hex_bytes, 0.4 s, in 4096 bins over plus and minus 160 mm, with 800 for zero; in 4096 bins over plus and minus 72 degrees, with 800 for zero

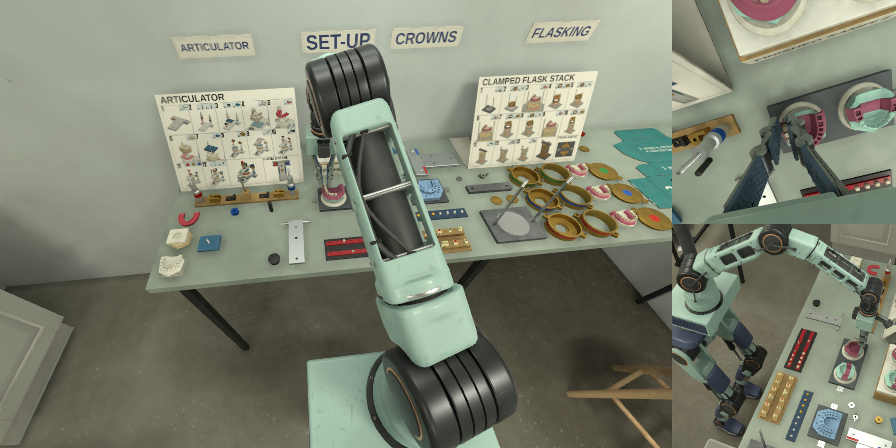R -36 607 653, 0 100 0, 100 0 7, 12. Base. Camera 674, 0 79 61, 100 0 0

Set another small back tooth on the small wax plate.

8008007F4800800800E28800800800
